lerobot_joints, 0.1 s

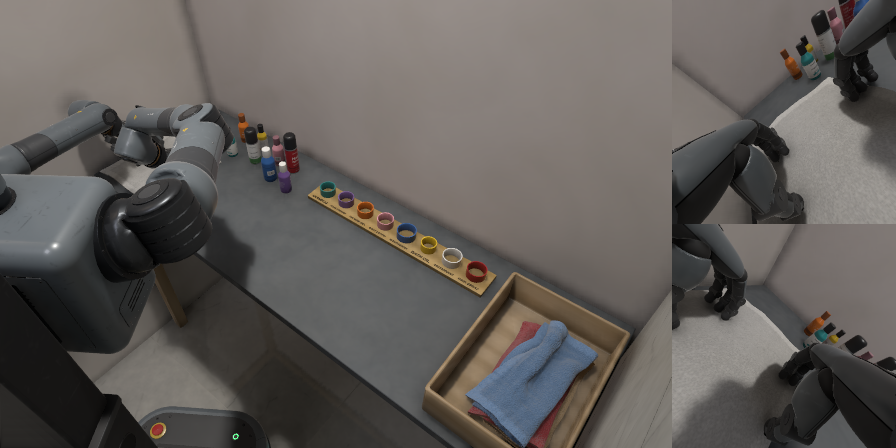R joints 83 12 -95 52 -124 70 -81, 630 43 18, 1 -2 -100, 88 -48 1, 57, tips 17 10 123, 27 83 125, 6 84 124, -16 81 121. L joints 51 32 -45 56 68 -48 -19, 733 176 18, 1 -1 -100, -78 62 -1, 55, tips 17 -11 123, 27 -82 124, 6 -84 124, -16 -81 121. Torso joints 666. Base. Camera -389 -524 933, 69 9 -72, 9 -100 -4
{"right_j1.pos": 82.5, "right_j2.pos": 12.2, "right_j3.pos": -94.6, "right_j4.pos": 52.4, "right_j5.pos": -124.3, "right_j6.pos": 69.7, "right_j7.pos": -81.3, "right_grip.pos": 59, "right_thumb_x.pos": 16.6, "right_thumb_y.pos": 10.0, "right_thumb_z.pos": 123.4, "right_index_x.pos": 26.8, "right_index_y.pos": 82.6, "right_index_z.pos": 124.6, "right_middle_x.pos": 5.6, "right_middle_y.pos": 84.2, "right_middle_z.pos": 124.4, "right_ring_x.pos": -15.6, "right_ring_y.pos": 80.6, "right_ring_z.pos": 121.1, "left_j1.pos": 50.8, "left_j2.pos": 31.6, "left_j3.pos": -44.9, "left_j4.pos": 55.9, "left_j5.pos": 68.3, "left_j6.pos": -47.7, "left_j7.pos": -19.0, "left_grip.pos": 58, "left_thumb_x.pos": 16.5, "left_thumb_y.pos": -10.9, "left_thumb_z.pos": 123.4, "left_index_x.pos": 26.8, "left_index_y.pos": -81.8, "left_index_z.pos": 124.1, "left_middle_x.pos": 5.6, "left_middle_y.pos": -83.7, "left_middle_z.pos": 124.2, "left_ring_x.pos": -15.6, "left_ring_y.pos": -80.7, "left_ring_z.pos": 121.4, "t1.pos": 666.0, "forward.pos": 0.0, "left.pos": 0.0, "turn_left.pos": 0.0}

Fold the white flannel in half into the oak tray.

{"right_j1.pos": 82.1, "right_j2.pos": 11.8, "right_j3.pos": -94.6, "right_j4.pos": 51.5, "right_j5.pos": -124.3, "right_j6.pos": 69.3, "right_j7.pos": -81.7, "right_grip.pos": 31, "right_thumb_x.pos": 17.6, "right_thumb_y.pos": 31.0, "right_thumb_z.pos": 120.4, "right_index_x.pos": 25.8, "right_index_y.pos": 71.5, "right_index_z.pos": 123.6, "right_middle_x.pos": 5.6, "right_middle_y.pos": 78.2, "right_middle_z.pos": 123.4, "right_ring_x.pos": -14.9, "right_ring_y.pos": 78.3, "right_ring_z.pos": 121.1, "left_j1.pos": 51.2, "left_j2.pos": 30.8, "left_j3.pos": -45.0, "left_j4.pos": 54.2, "left_j5.pos": 68.8, "left_j6.pos": -47.5, "left_j7.pos": -20.0, "left_grip.pos": 26, "left_thumb_x.pos": 18.5, "left_thumb_y.pos": -33.9, "left_thumb_z.pos": 120.4, "left_index_x.pos": 25.8, "left_index_y.pos": -69.8, "left_index_z.pos": 123.1, "left_middle_x.pos": 5.6, "left_middle_y.pos": -76.7, "left_middle_z.pos": 123.2, "left_ring_x.pos": -14.9, "left_ring_y.pos": -77.6, "left_ring_z.pos": 121.4, "t1.pos": 665.6, "forward.pos": 0.0, "left.pos": 0.0, "turn_left.pos": 0.0}
